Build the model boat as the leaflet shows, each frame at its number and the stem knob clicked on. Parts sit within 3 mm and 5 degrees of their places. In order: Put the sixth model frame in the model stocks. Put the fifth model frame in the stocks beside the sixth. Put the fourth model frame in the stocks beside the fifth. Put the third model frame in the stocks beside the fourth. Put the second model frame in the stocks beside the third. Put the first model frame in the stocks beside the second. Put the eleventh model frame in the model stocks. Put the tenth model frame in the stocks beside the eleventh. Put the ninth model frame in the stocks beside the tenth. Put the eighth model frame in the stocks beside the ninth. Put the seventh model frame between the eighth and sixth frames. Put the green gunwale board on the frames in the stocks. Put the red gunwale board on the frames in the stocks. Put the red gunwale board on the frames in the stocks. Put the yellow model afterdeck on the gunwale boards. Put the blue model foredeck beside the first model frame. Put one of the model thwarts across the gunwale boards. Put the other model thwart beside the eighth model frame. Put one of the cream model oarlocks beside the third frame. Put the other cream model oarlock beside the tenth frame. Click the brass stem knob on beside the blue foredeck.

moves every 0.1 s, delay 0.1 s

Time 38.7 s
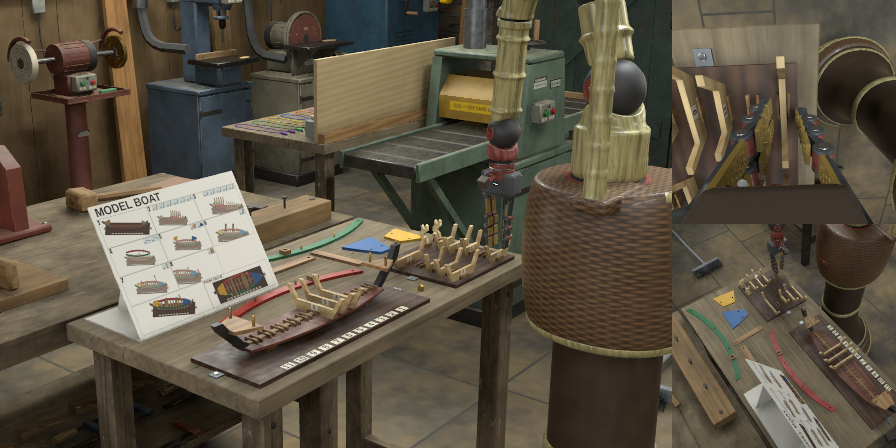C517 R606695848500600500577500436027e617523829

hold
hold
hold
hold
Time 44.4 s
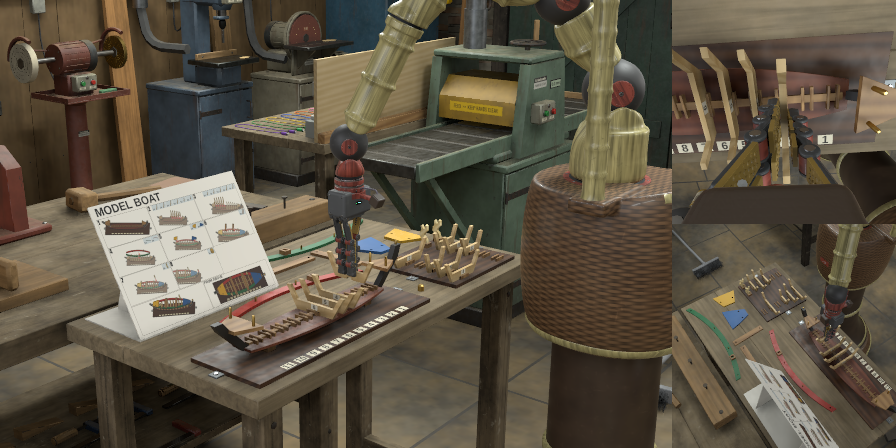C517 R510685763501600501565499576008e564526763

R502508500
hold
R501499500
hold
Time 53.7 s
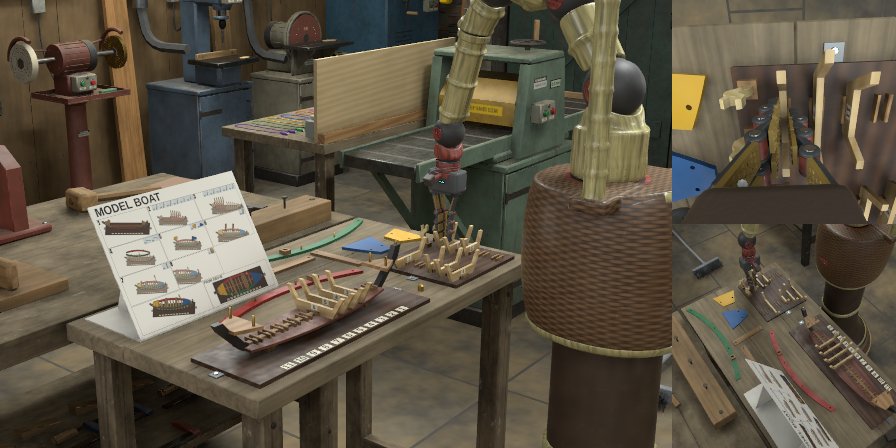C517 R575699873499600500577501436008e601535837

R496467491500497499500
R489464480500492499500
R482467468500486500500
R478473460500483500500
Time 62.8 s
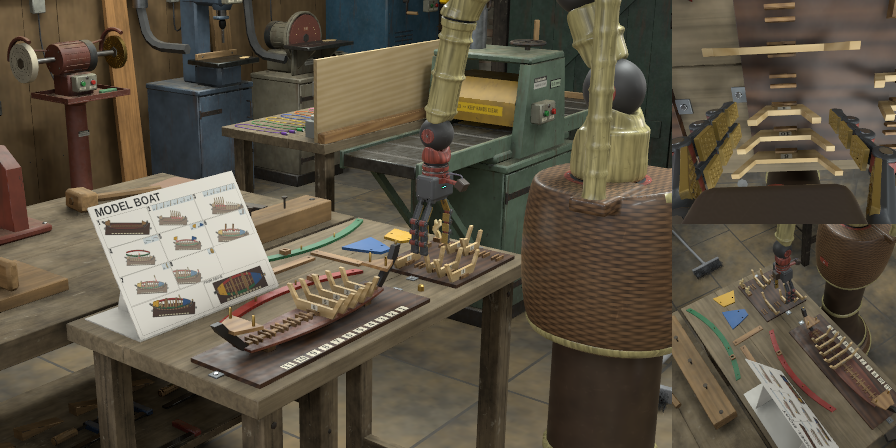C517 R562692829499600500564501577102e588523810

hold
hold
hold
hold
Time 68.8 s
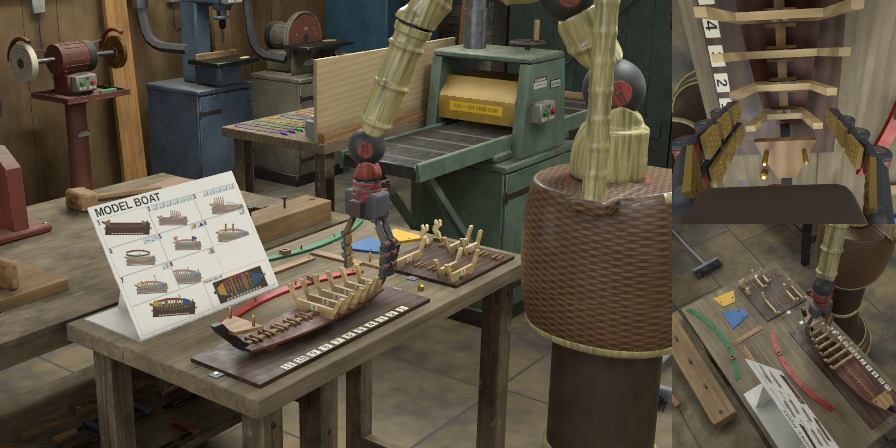C517 R520688776500600500423500564096e568525772

R502496500
R502490500
R503483502500500500522
R505478504500502500500
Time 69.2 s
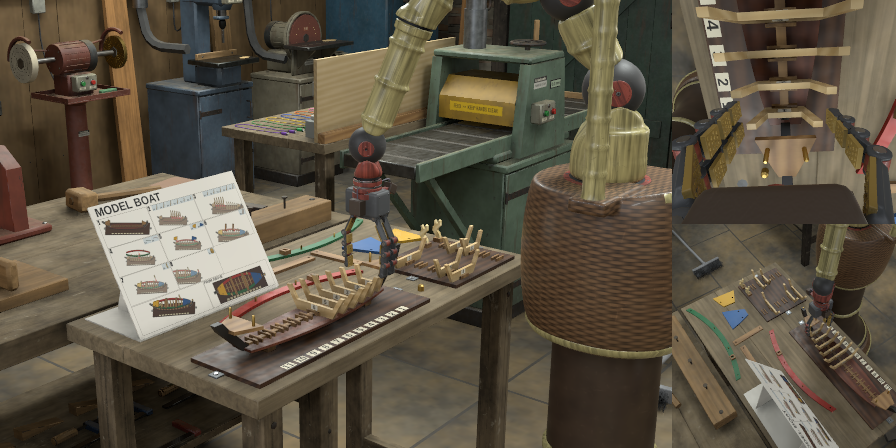C517 R520686776500600500423500564096e569524772

R510478510500505500500
R518481522500511500500
R526486532500516500500
R530491536500519500500
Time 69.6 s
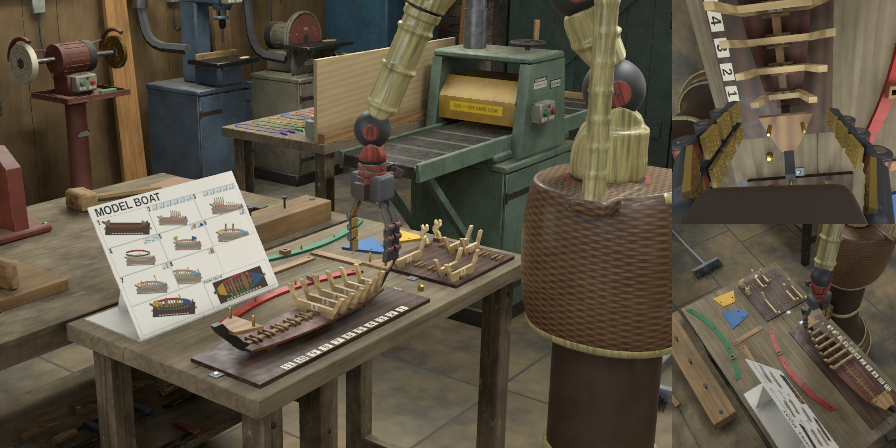C517 R524678781500600500429500570098e575517774

R531494536500519500500
R531497536501519499500
R530498536501519499500
R530499536501520500500
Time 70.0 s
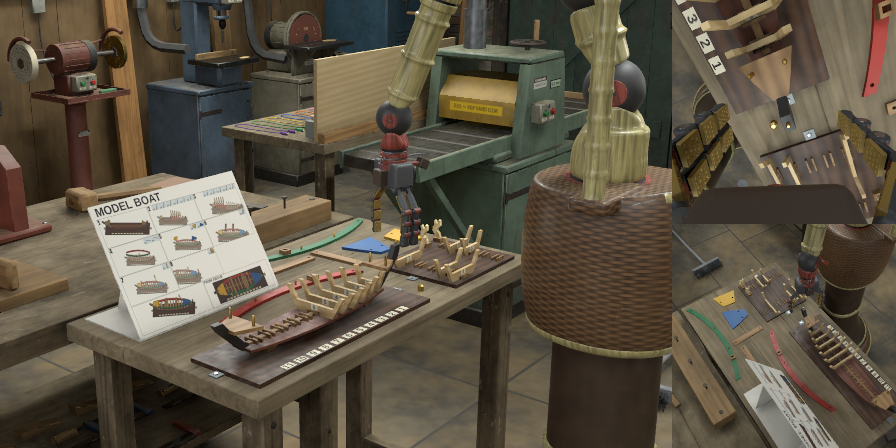C517 R537676797500600500451500587118e582513784

R531500536500520500500
R531500537500519500500
R531501537501519499500
R531501537501519499500
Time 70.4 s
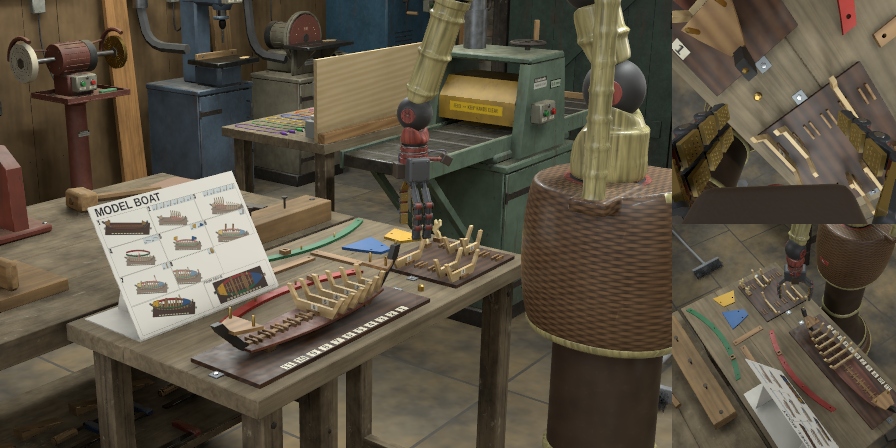C517 R549676813499600499479501598118e589511794

R530502536501519500500
R530502536501519500500
R530502537501519500500
R531503537501519499500
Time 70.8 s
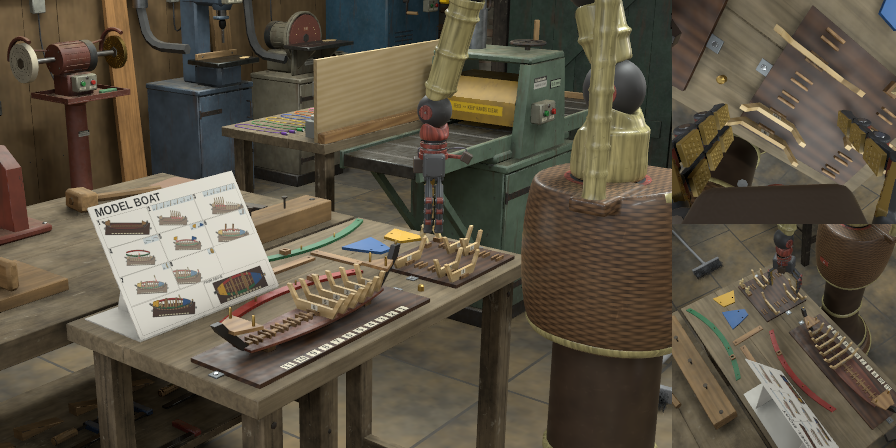C517 R562677828499600499508501600118e596512804

R531504537500519499500
R530506537500519500500
R530507537501520500500
R530509536501520499500
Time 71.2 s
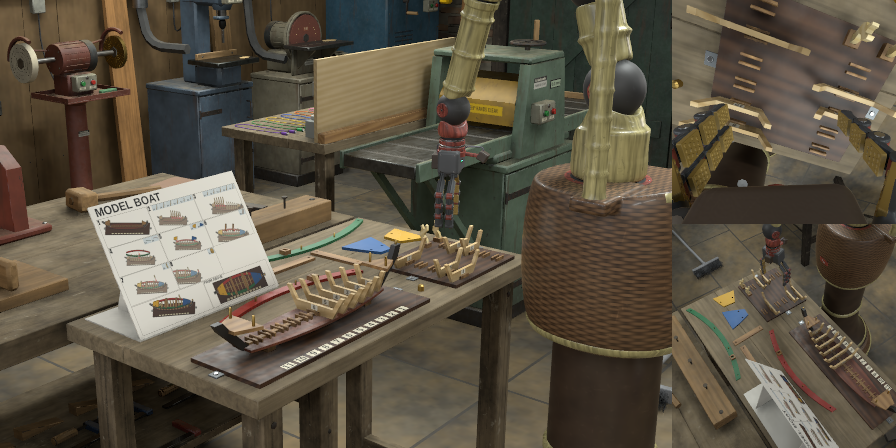C517 R575680844499600499536502593118e603514815

R529511534501518499500
R524516530501515499500
R518518522501511500500
R509517511501506500500
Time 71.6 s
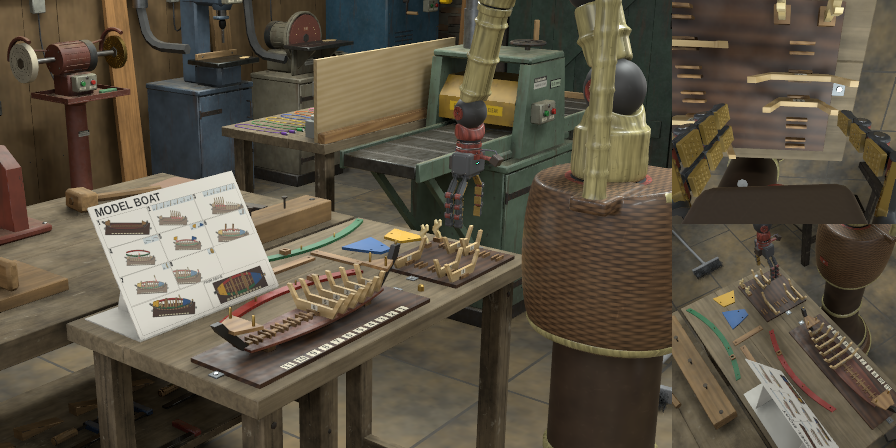C517 R587685859499600499559501580118e610519826

R503512502
hold
R500500498
hold
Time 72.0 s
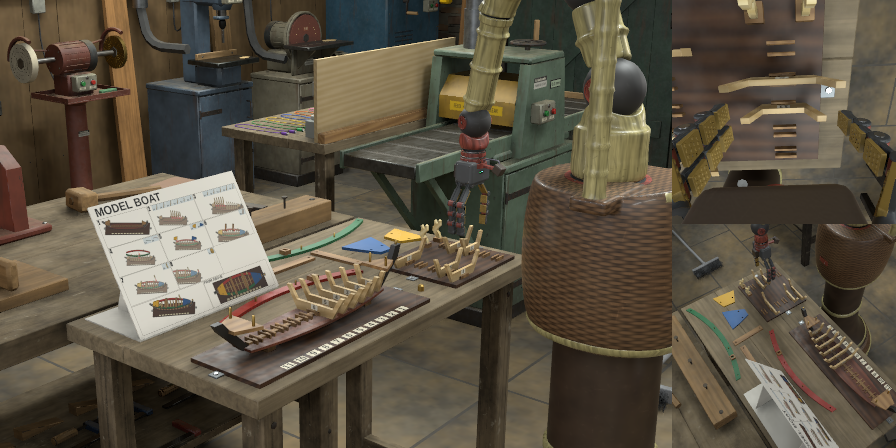C517 R590691862499600499564501577118e610524831

hold
hold
hold
R500498498
hold
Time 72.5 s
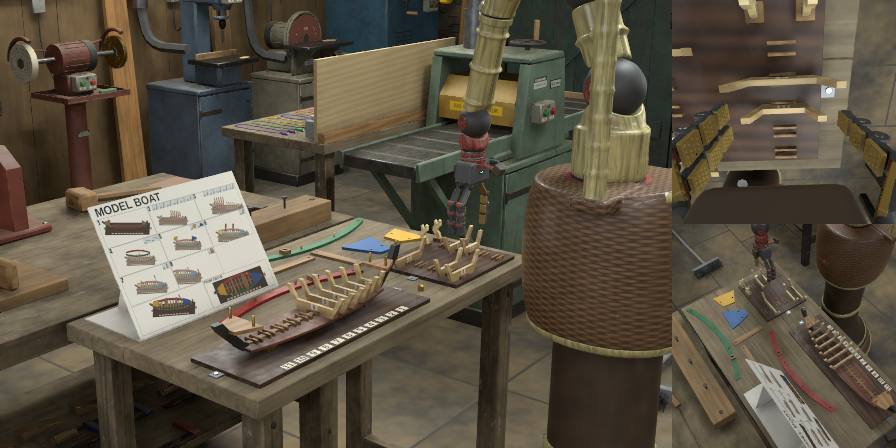C517 R590691862499600500564501577118e610524831

R500499498
hold
hold
R500503500
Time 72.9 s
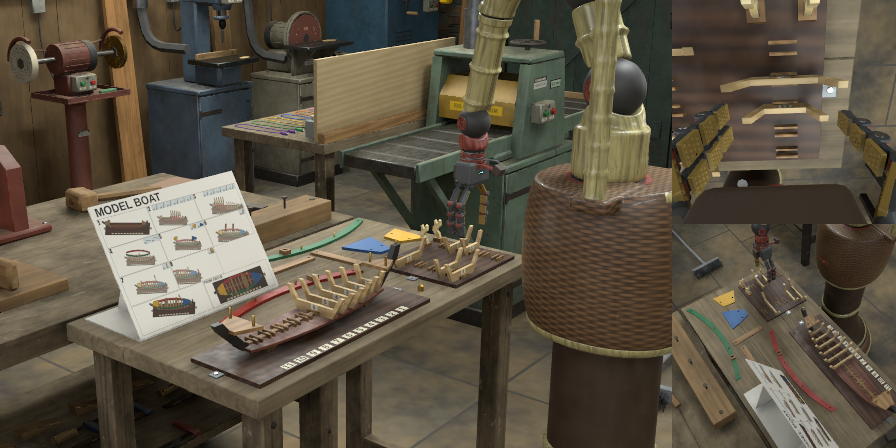C517 R589691862499600500564501577118e610524830

R500507500500500499500
R500509500
R500508500501500500500
R501505499
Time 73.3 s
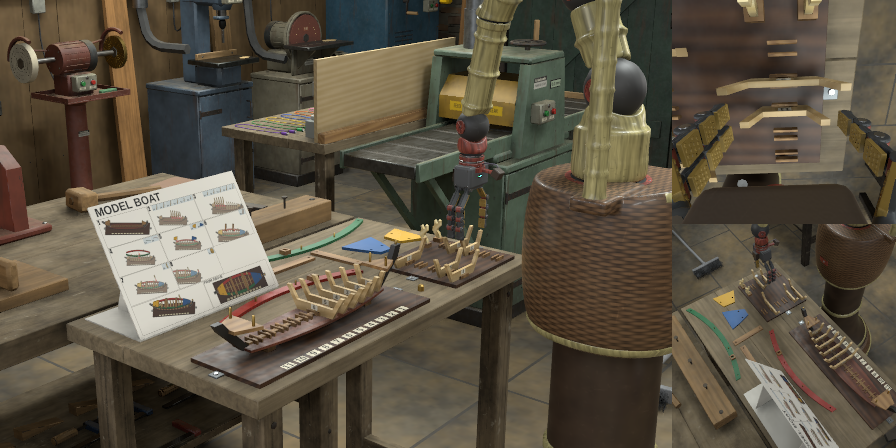C517 R589694862500600500564500577118e608526832

hold
hold
R501498499500500500476
hold
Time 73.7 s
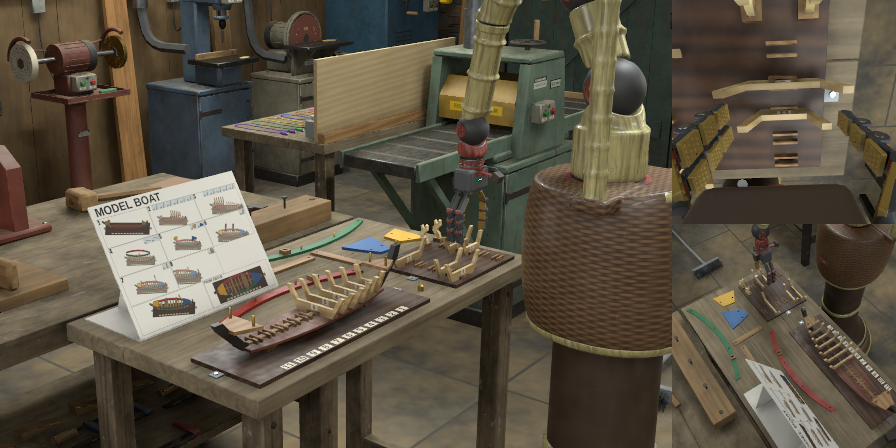C517 R589696862500600500564500577118e608528832

hold
hold
hold
hold
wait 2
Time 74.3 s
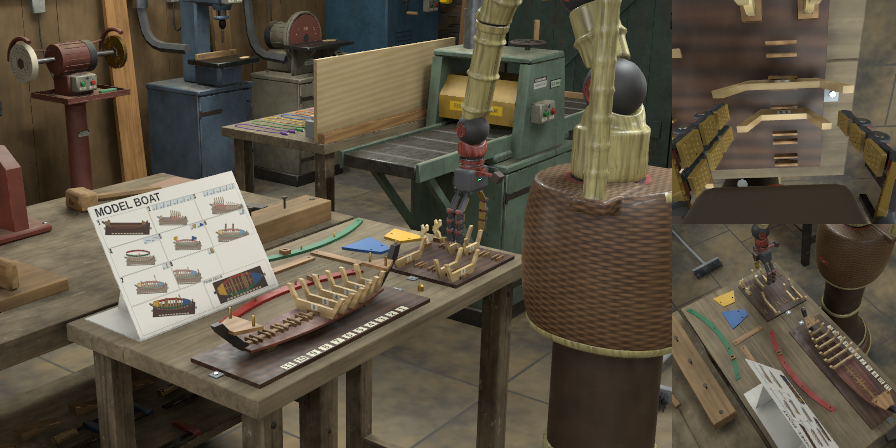C517 R589696862500600500564500577117e608528832

hold
hold
hold
hold
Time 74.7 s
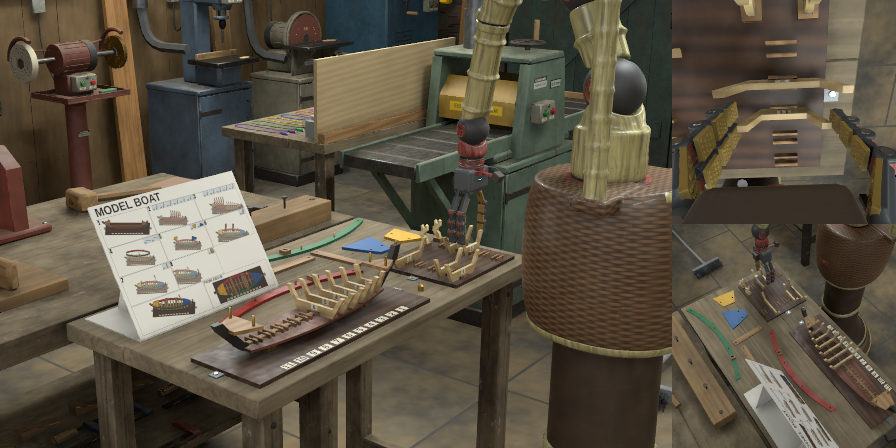C517 R589695862500600500564500577102e608528832

R500498499
R500492499
R500483499
R500469497
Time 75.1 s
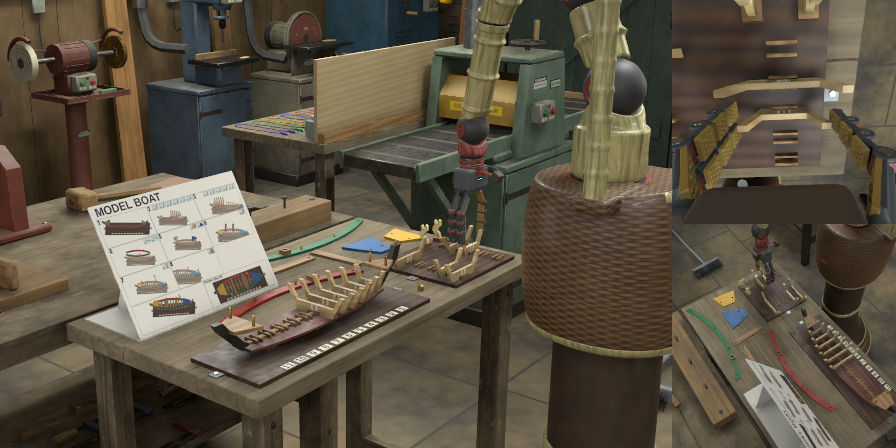C517 R589695862500600500564500577102e608527832

R497458494500499500500
R490453486500496500500
R483455476499494500500
R475462468499491499500
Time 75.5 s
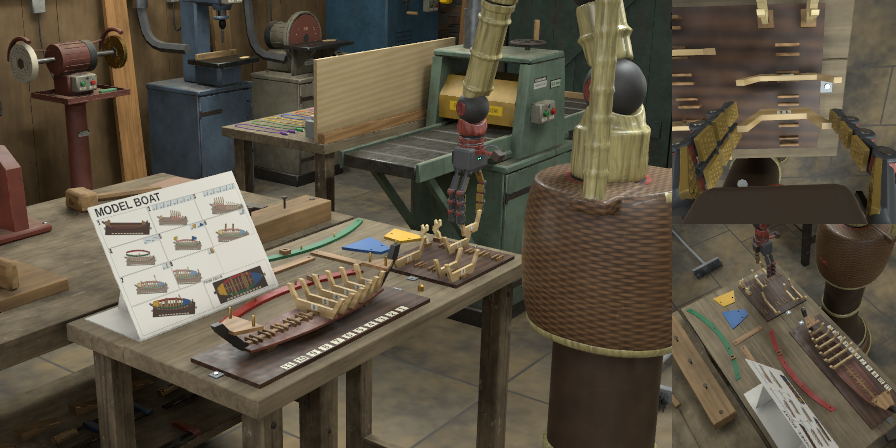C517 R587679859499600501562500579102e611514823

R470471462499489499500
R467479459499489500500
R466485457499488501500
R466489455499487501500
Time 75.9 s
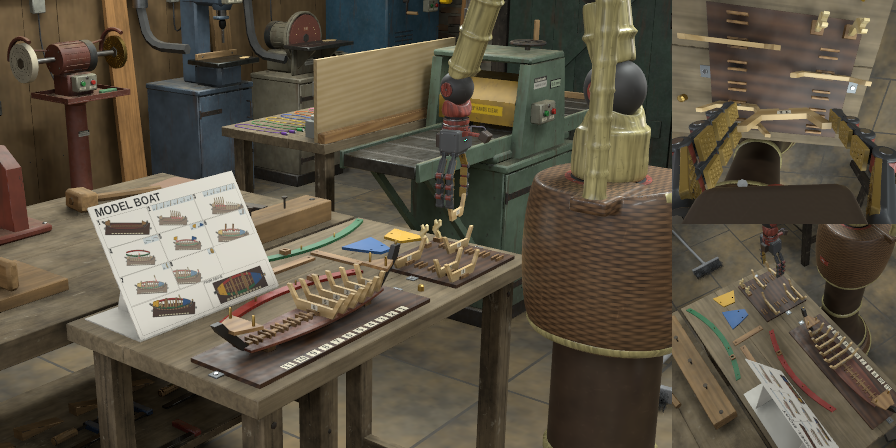C517 R575666844500600501550499587102e608504808

R466493455499487500500
R465495455499488500500
R465498456499488501500
R466499456499487501500
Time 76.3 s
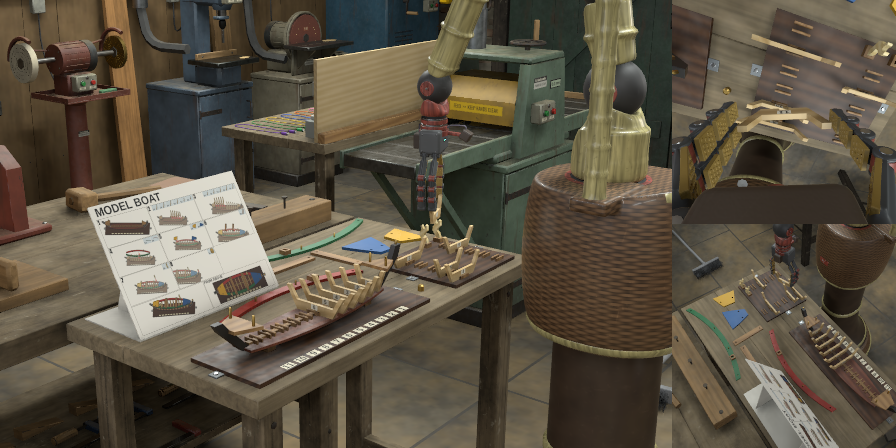C517 R560663826501600501533498594102e602502796

R466500455498487501500
R466500455498487501500
R465500456499487501500
R465499456499488501500
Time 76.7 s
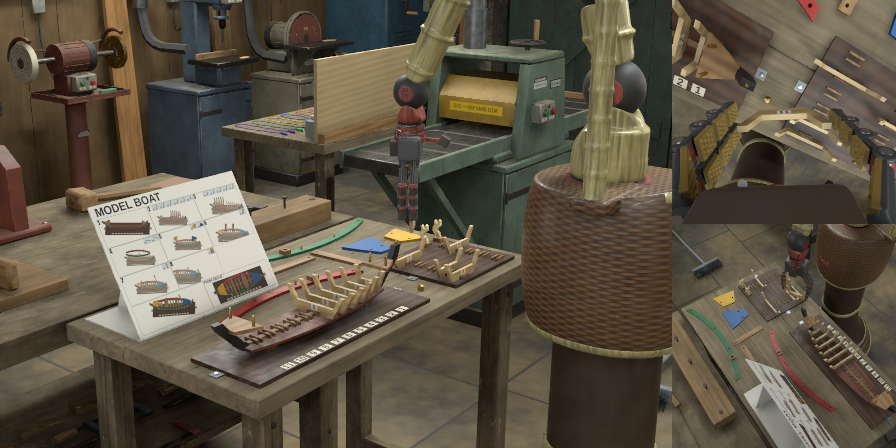C517 R544663807500600501514499599102e594503786

R465499455499488500500
R466500455499487500500
R466501455499487501500
R465500456499487501500
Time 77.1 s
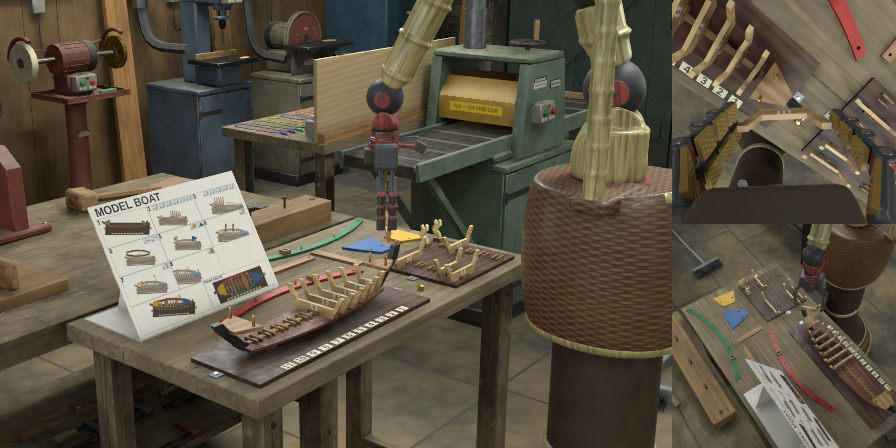C517 R529663788501600501496499600102e585506776

R465499456499487501500
R466500455499488501500
R466500455499488501500
R465499456499487501500
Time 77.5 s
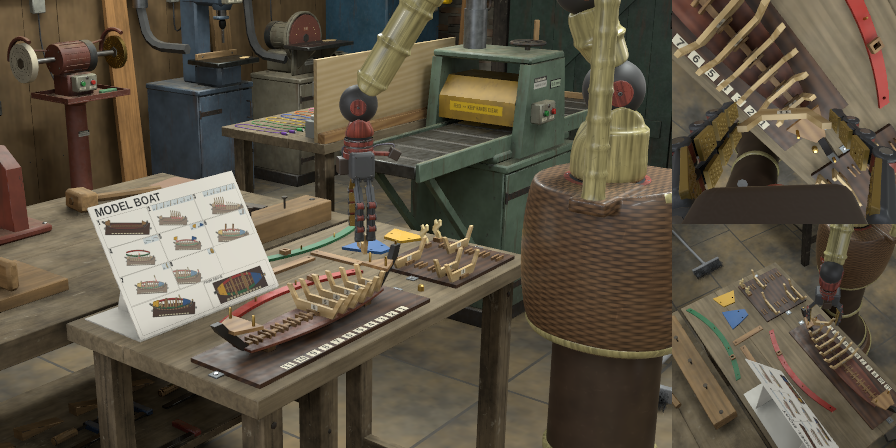C517 R513663769500600501478499597102e578511766

R465499456499487500500
R465500456499487500500
R466500456499488501500
R466500456499488501500
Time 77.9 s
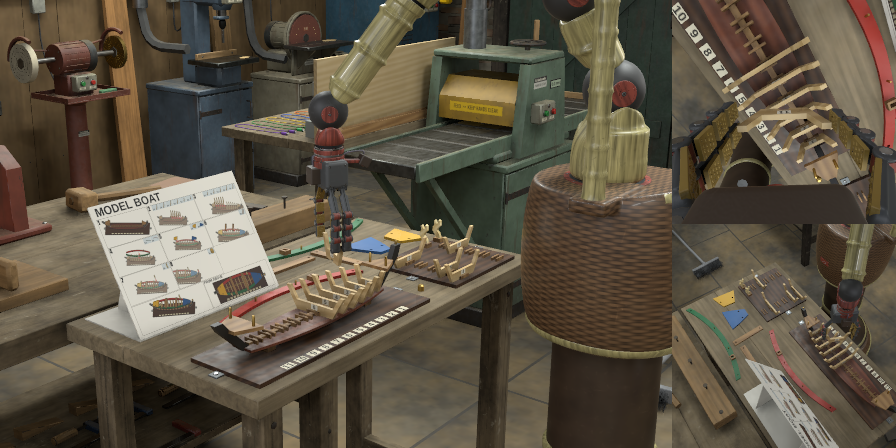C517 R497664750501600501459500591102e569518756

R466500456499487501500
R466502456500487501500
R466504457500488501500
R467507457499488501500
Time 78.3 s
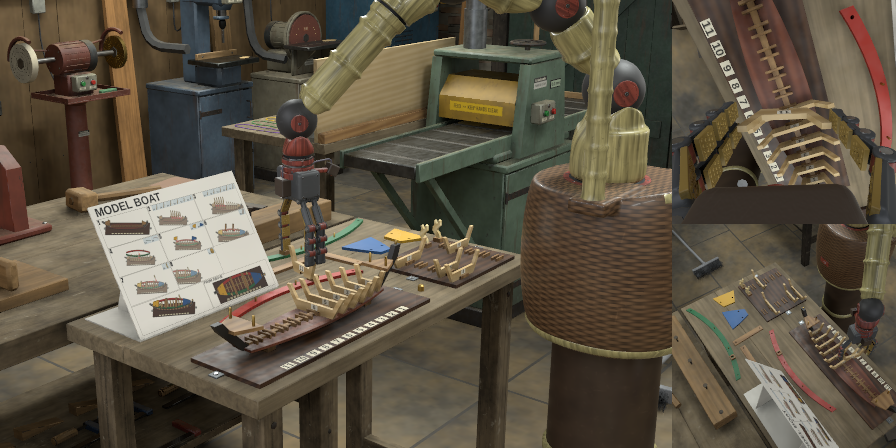C517 R482664731501600501443500582102e562528746

R467510458499488501500
R468515460499488501500
R471521462499489501500
R478528471499492502500
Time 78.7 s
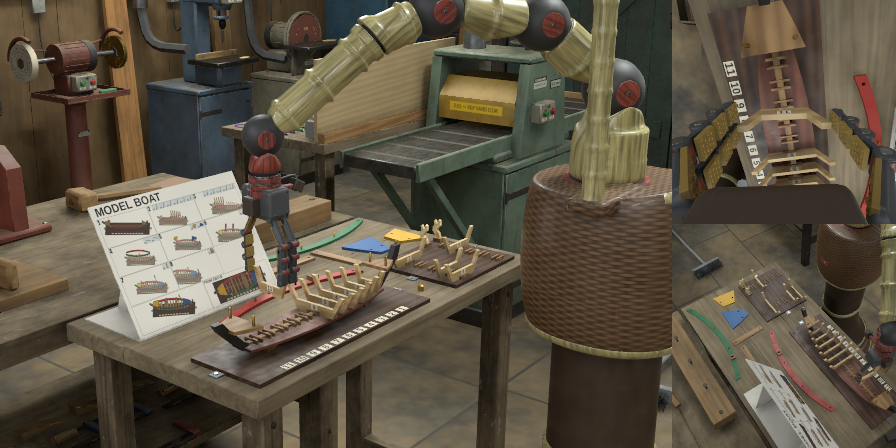C517 R467669713501600501429500571102e553544736

R486532481499495502500
R495526491
R500517498500499501500
R502506501
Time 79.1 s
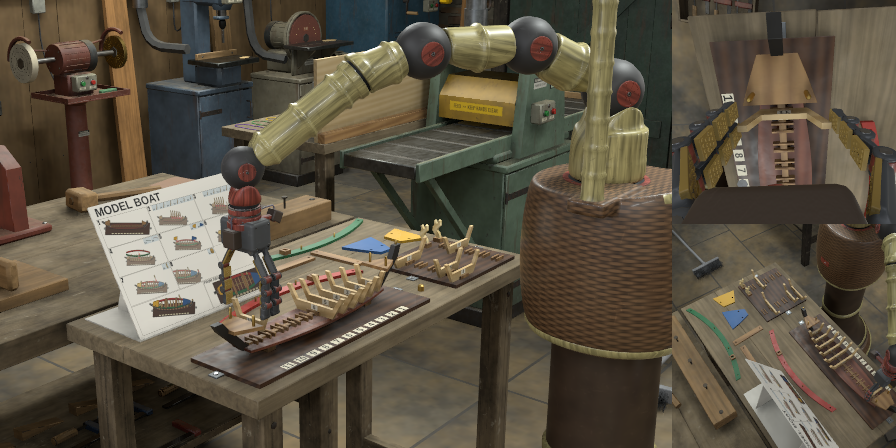C517 R459683703501600500423500564102e548561731

hold
hold
hold
hold
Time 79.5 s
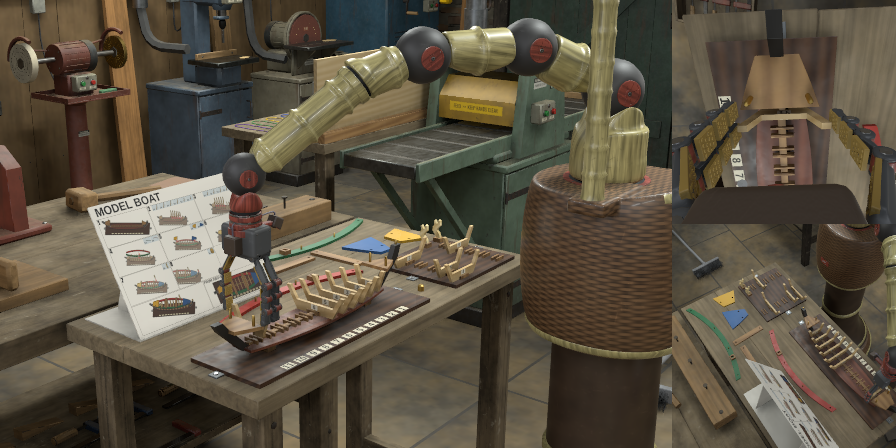C517 R459684703500600500423500564102e548563731

hold
R502497501
R503497501
R503497501
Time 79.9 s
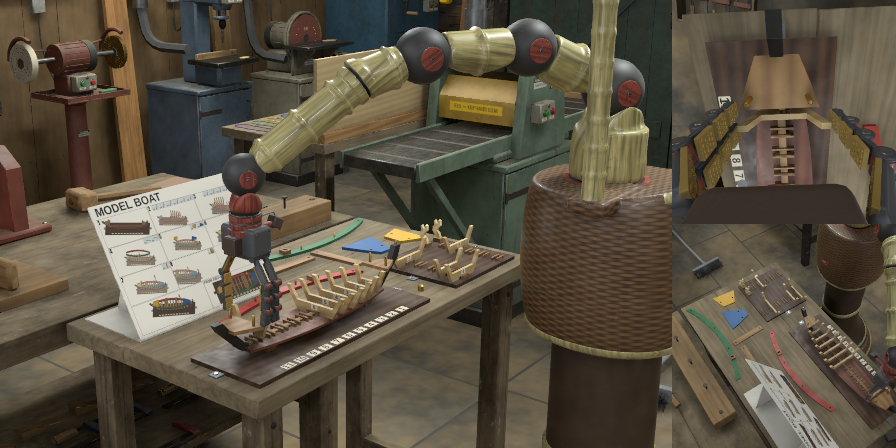C517 R459685703500600500423500564102e548563731

hold
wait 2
R503498500
R505497499499500501500
R505498498
